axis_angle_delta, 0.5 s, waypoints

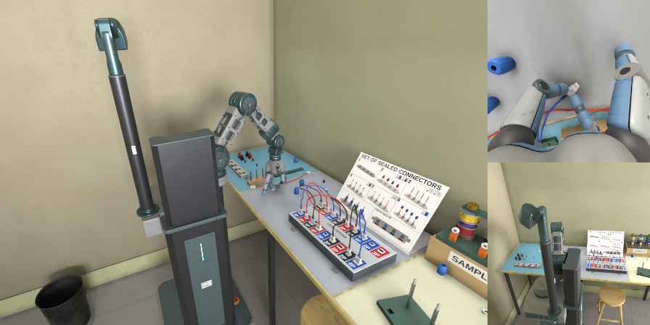R 41 -487 25, -1 3 -100, 89 46 0, 8, tips 0 -14 157, 106 0 151, 0 14 157, -106 0 151. Base. Camera -1062 148 731, 84 -35 -40, -41 -91 -5

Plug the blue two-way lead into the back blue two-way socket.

position: 0.0 0.1 -0.4; rotation: 0.88 0.44 0.18 0.1; gripper: 0.0; thumb: 0.0 0.2 -0.1; index: 0.6 0.0 -0.3; middle: 0.0 -0.4 -0.2; ring: -0.6 0.0 -0.4
